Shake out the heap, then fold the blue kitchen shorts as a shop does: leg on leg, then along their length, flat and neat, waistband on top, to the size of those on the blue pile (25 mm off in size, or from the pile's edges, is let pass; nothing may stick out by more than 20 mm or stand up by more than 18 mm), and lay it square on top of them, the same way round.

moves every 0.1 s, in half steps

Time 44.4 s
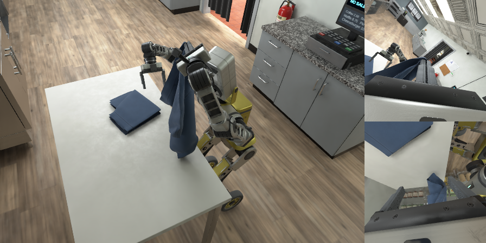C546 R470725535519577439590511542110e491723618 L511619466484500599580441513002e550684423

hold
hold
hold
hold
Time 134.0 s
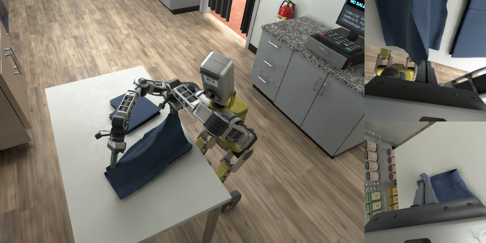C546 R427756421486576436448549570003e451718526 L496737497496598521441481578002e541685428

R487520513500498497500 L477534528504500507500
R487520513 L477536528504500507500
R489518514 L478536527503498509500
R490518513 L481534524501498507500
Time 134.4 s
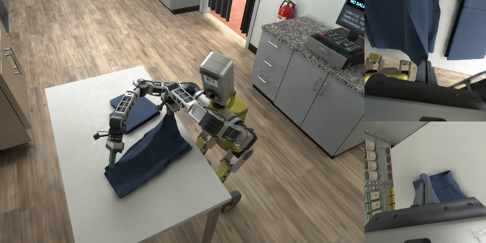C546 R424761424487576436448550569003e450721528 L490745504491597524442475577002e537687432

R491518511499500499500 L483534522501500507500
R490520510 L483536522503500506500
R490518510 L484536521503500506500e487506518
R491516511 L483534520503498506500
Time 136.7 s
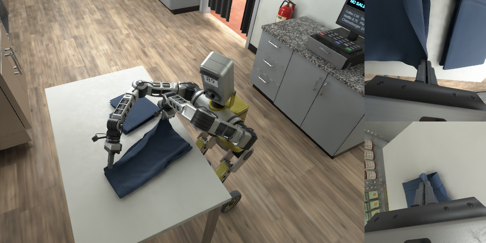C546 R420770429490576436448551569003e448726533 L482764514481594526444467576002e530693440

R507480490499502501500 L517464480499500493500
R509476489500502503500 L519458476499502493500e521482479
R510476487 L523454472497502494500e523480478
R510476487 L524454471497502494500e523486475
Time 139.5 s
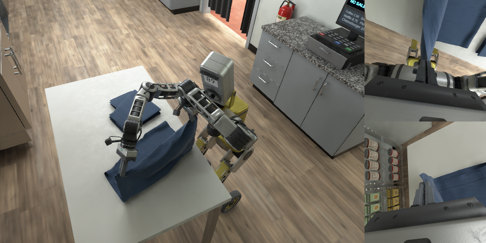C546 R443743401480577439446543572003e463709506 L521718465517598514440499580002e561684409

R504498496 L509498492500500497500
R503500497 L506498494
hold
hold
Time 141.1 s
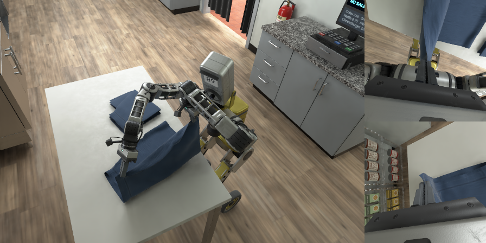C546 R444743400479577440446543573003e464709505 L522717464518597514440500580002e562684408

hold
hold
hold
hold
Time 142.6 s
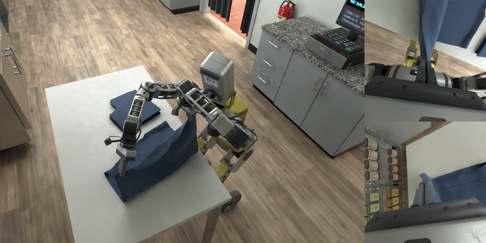C546 R442744403480577439446543572003e462710507 L518720469517598514440499580002e559684411

R489506511500500497500 L481514521
R491506511 L483514520501500504500
R491506511499500499500 L484516521
R489506511 L486516520503500503500
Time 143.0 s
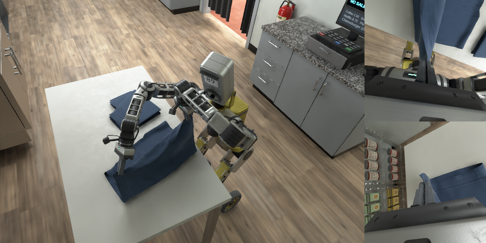C546 R440746405482577439447544572003e460711509 L515724473514598515440497580002e556684413

R487506513499500499500 L484518521503500503500
R487508515497500497500 L483518522501500504500
R487508518 L480518525503500506500e489496514
R486510520499500499500 L477520528503500506500
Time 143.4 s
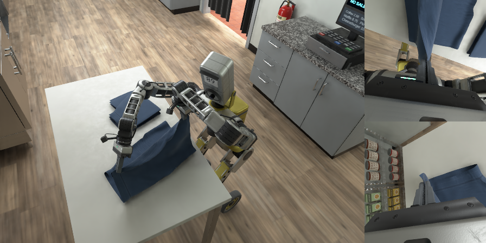C546 R437747409483577438447546571003e458712513 L511728479511598517440493580002e553684415

R484512518499498499500 L477522528501500507500
R481514521497498497500e488504522 L476524529501500507500
R483516522 L476524532504500507500
R481516521499500499500 L476524532504498507500
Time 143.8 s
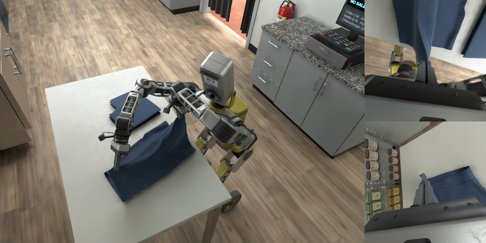C546 R434750413484576437447548570003e455713518 L506733484506598518441489580002e548685419

R483518520499500499500 L476526529503498506500
R483518520499500499500 L476528529503500506500
R484516518500500497500 L477528531503500509500
R486516517 L477530528503500509500e487500518
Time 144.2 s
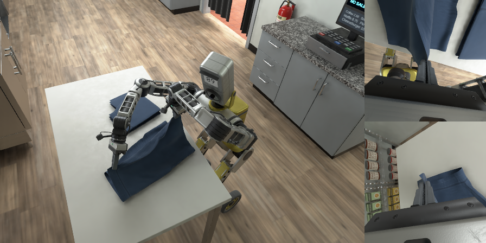C546 R429755418486576437448549570003e453716522 L500740492500598520441484579002e544686423

R486518517499500499500 L478532527501500507500
R486520517 L477534528501498507500
R486520517499500499500 L478534529503498509500
R487518515 L481534527503500509500
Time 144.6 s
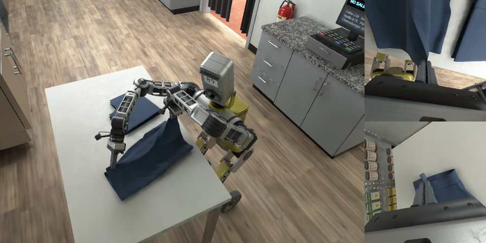C546 R426759421486576436448550570003e451718526 L495747498495598521441480578002e540687427

R486518514 L480534525503500509500
R486520514500500497500 L480534525501498507500
R489522514 L483534522501498507500
R490520513 L483532520503498506500
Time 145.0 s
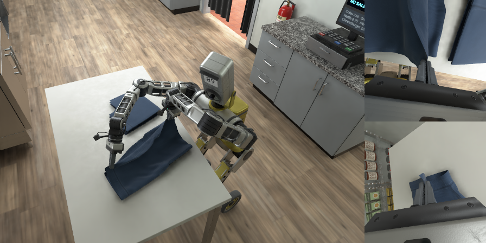C546 R424763425487576436449550570003e450721529 L491755503489597522442476578002e536689431

R491520511499498499500 L483532520503500506500
R490520510 L483532520501500504500
R489520511 L486532520501500504500e488504522
R490520510500500497500 L487530518501498504500e490502521
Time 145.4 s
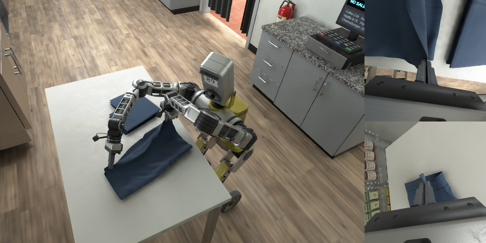C546 R421768427489576436448551569003e449724531 L487762508486596523442473577002e533691435

R493518510 L488530517500498506500
R493516507 L490526513
R494514506 L493520510501500504500
R497510503 L493514507
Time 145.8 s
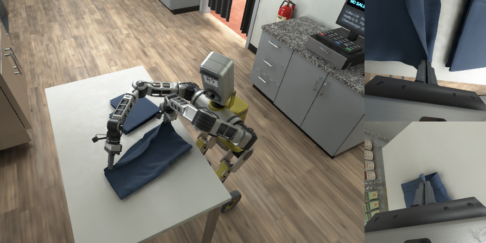C546 R420771428489576436449551569003e448726532 L485767510483596523443471577002e530692439

R499506501499500499500 L497510506
hold
R499500501
hold
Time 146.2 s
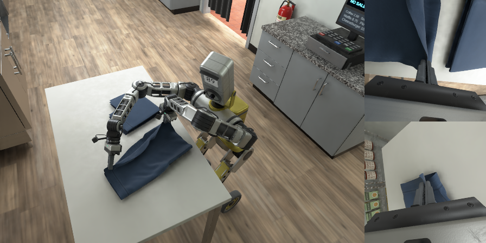C546 R420772429490576435449552569003e448727532 L485768511483596523443471577002e530693439

hold
hold
R500502500 L497504503
R499506501 L494510506501500501500
R496510504 L491518511503500503500
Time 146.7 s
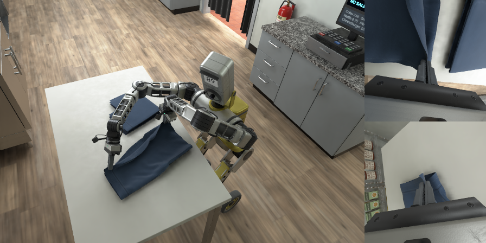C546 R420773429490576435449552569003e448727533 L484770512482595524443470576002e529693440

R494512506 L490520515503500503500
R494512506 L490520515503500503500
R496512504 L491520511504500501500
R496512504 L493520510504500501500
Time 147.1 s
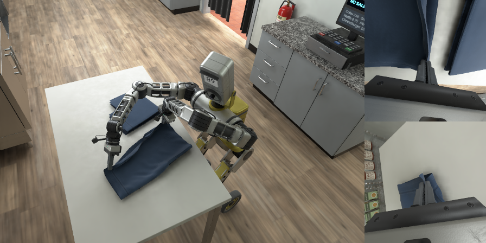C546 R419775430490576435449552569003e448729533 L482775514481595526443468576002e527696442

R496512504 L493518510
R496510504501498499500 L494516508501500501500
R497510503 L497514506501500501500
R499508501 L497510503
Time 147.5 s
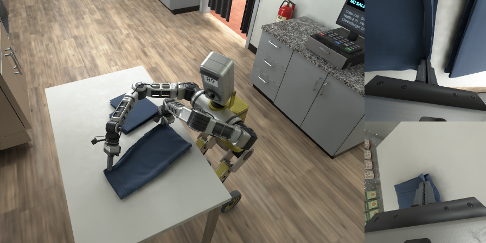C546 R418778431491576436449552569003e448730534 L481778516480594527443467575002e525697444

R499504501 L499506501501500501500
R499502501
hold
hold
R500500500501500499521 L500500500500500500522
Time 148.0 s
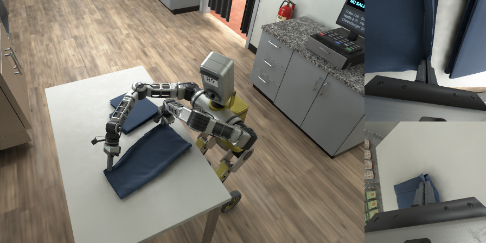C546 R418778431491576436449552569003e447730534 L481778516480594527444466575002e525698444

hold
hold
hold
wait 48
R499500501 L500500503
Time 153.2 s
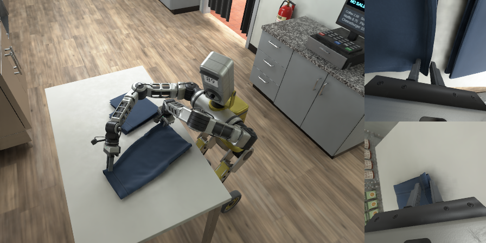C546 R418778431491577436449551569024e448730533 L481778516480594527444466575024e525698444

R497500503 L499500504501500501500
R494500506 L497498506
R493500507 L494498506503500503500
R491500511 L494500508504500501500
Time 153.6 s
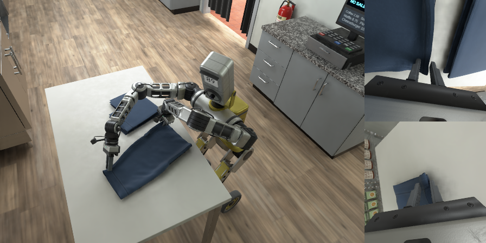C546 R417778432491577436449551569024e447731534 L480778517478593528444464575024e525698444

R489498514 L494500508504500501500
R490498515 L493498510504500504500
R491496517 L493498510504500504500
R493496518 L496496507
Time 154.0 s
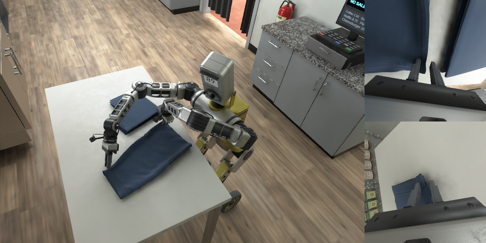C546 R414778435491577436449551569024e447731537 L479778519476592531445461574024e525698445

R493492518 L494494506501500501500
R493484518 L494484503
R493474521501500501500 L494474503
R494466523 L496464501499500499500
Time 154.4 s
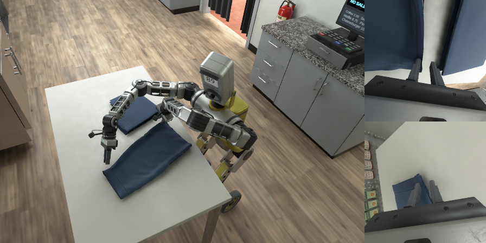C546 R413774440491577437449551569024e447730541 L478775520476592532445460573024e525698444

R494464523501500501500 L497460500e508486500
R495464524506506500500 L501462493496492496500
R498466524510512499500 L506462486493484493500
R501466527511516500500e507462510 L510462470493480490500
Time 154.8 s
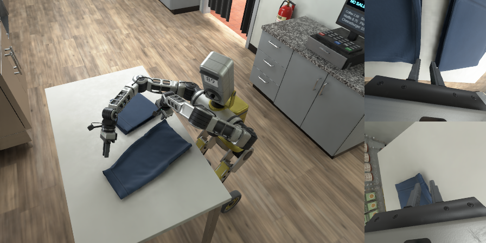C546 R412766445488579440452548573024e448725544 L478766519477593527440464571024e528694445

R504468530511518500500e508458511 L515460458493478490500
R508468528513518499500e508466511 L522460448490478490500
R512468530513516499500e508468509 L525460439490478490500
R515470530513516499500e510468510 L526464435490478490500
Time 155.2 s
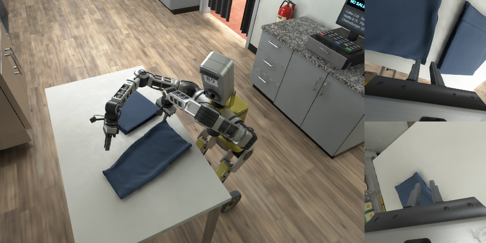C546 R414759451481584450462541583024e449717546 L482757507481596518426474562024e534687441

R515472530511516497500 L523468435490478490500
R514476528511518497500 L523476438493478490500
R515482527513520496500 L520482441493476490500
R520484526511524494500 L518486441496472490500
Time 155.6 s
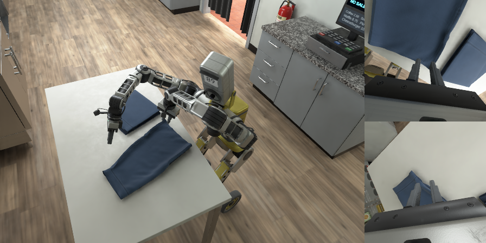C546 R417754458477589461476534591024e451711548 L488751494485599509415483549024e541683434

R521484527510526490500 L515486441497468491500e530484479
R521486527510528490500 L513488439497468491500
R524486527510528490500 L511490439497468491500
R525488526511528489500 L508492436497468491500
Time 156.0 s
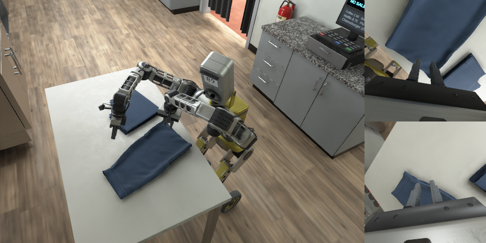C546 R422750464476593472497528596024e453707549 L490749480490599505404489527024e547680429

R525488526511528489500 L505492436497468491500
R527490527510528490500 L504492438499468493500
R529492527510528490500 L504494438499468493500e520496483
R528494526511528489500 L502496439497468491500e516496487
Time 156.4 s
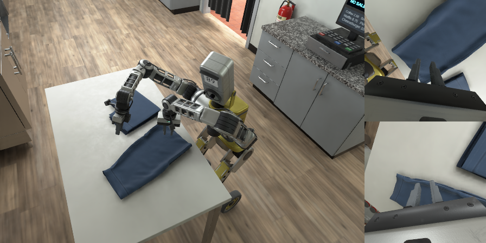C546 R428748470479597485521519596024e455703548 L491747466495600502400495502024e552680424

R529496524511528489500 L501496443497468491500e511500489
R529500524507528490500 L499498448500470494500e511502486
R531500523504530490500 L498500449500470497500
R531500523503530489500 L496500450499472499500
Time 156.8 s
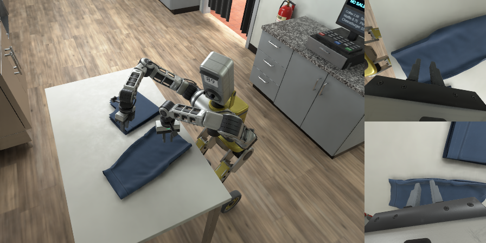C546 R435748475484599495543512590024e456701549 L491747454500600501402500478024e554680420

R529502522502530487500 L493502453499472499500
R531502523500532489500 L491504453500472500500
R532502522502532490500e507492516 L489506455500472500500
R532502519502530490500e507492516 L488506456500474500500
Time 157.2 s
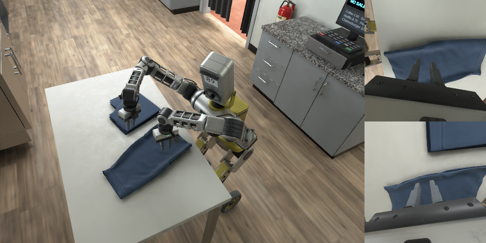C546 R441748480492600499564506577024e457700552 L489747444500600501409500458024e556681418

R529502519500528489500e504496516 L488506459500476500500
R525504517502524490500 L488506467499478501500
R521504513501520493500 L489506474499482501500
R517502509500514494500 L493504482500488500500
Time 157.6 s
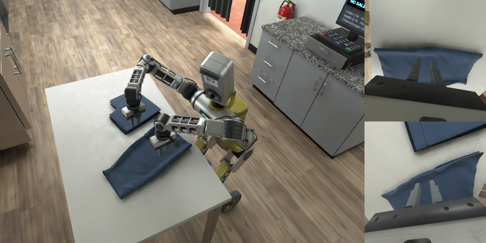C546 R447749484499600500577501563024e458700555 L487749436500600500418500443024e555682416

R511500506500510497500 L496504487500492500500
R506500503 L497502494
hold
hold
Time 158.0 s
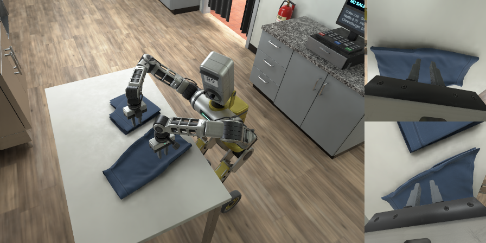C546 R449749485500600500580500560024e458700556 L486749434500600500420500440024e555682416

R507502504499498499540 L507502507500498500540
R515506513499496499540 L517506517500496500540
R522510523500494500540 L525508529500494500540e514484511
R529514530500494500540 L532514536500494500540e517482514
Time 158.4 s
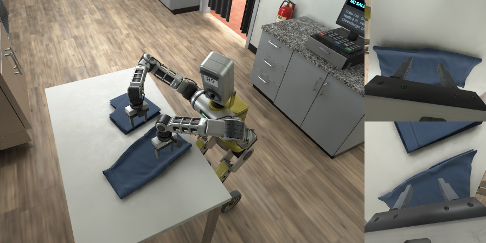C546 R451750487500600500579500561066e458701559 L489750437500600500421500439064e557681417

R539520537500492500540 L541520544500492500540e520482514
R543526542500488500514 L546526550500488500514
R542530543500488500500 L546530550500488500500
R539534540500488500500 L542534549501488499500e506492509
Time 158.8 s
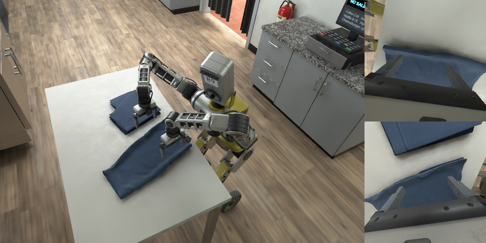C546 R461756496500600499573500568110e459705568 L499756448500600500426500432110e561677420

R538538536501490499500 L536538546501490499500e497502500
R535540536501494499500 L532542541500494500500e490502504
R531546534 L529546539e486498514
R527550530 L526548536e483498520
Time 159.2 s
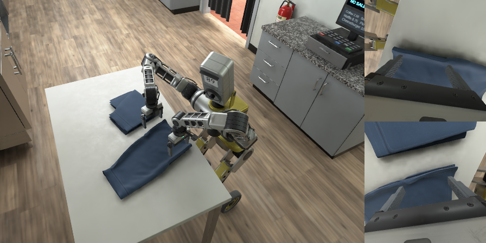C546 R469765504500600500570500572110e460710576 L506765458500600500430500429110e559676422

R520550520 L517550523e479502518
R511546511 L508546511
R504542504 L503540506
R500536500 L501536501
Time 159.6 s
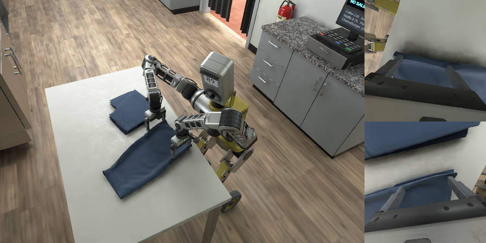C546 R471775507500600500570500571110e459715578 L509775461500600500430500429110e554677425

R500528500e497502497 L500530500
R500522500 L500522500
R500514500 L500514500
R500510500 L500508500
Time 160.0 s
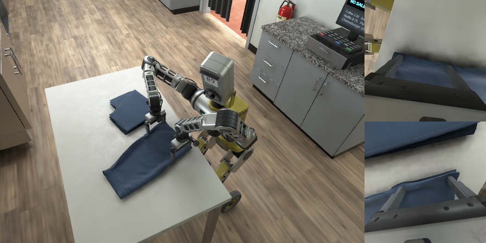C546 R471780507500600500570500571110e458715577 L509780461500600500430500429110e551678426

L500506500
hold
hold
hold
